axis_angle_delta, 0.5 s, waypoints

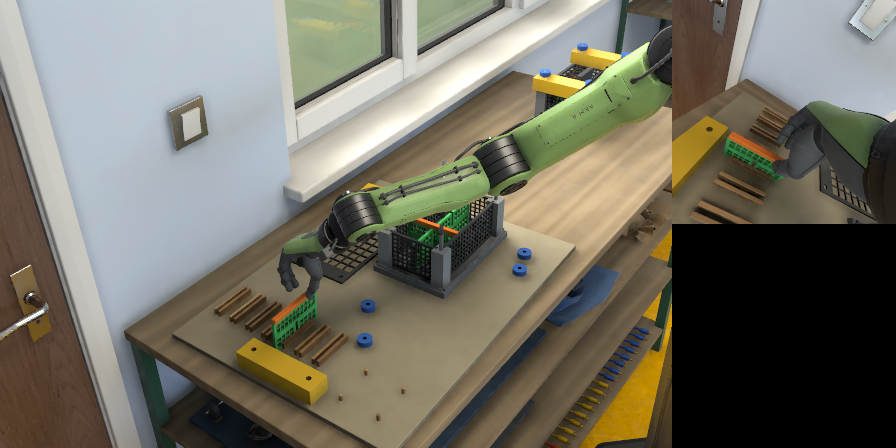R 497 -654 111, 9 -8 -99, 1 -100 8, 26, tips 15 27 125, 24 67 125, 6 67 126, -10 40 66. Base. Camera 1342 191 1037, -62 -55 -55, -63 77 -6

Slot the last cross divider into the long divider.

position: 0.1 0.0 -2.9; thumb: 0.0 0.0 0.0; index: 0.0 0.0 0.0; ring: 0.0 0.0 0.0
base: 0.0 0.0 0.0
